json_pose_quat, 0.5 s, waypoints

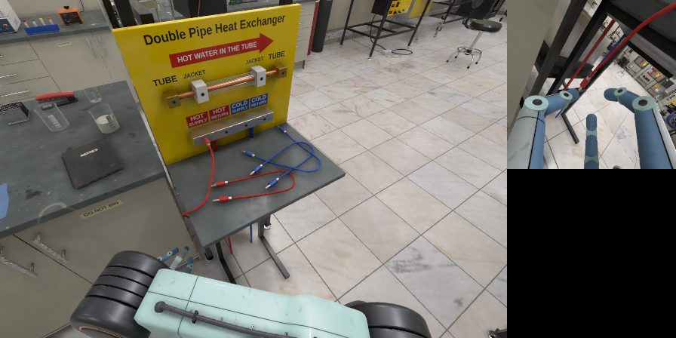R 421 207 742, 60 -78 -15, -78 -62 13, 45, tips 0 -30 147, 26 15 147, -26 15 146. Base. Head -31 46. Camera 44 169 1462, 59 -36 -72, -52 -86 0
{"arm": {"position": [0.421, 0.207, 0.742], "rotation": [0.325, 0.700, -0.291, 0.565], "gripper": 0.045, "thumb": [0.000, -0.030, 0.147], "index": [0.026, 0.015, 0.147], "middle": [-0.026, 0.015, 0.146]}, "base": [0.000, 0.000, 0.000], "head": [-0.545, 0.810]}

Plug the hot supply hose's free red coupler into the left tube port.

{"arm": {"position": [0.460, 0.164, 0.725], "rotation": [0.323, 0.717, -0.292, 0.544], "gripper": 0.044, "middle": [-0.026, 0.015, 0.147]}}
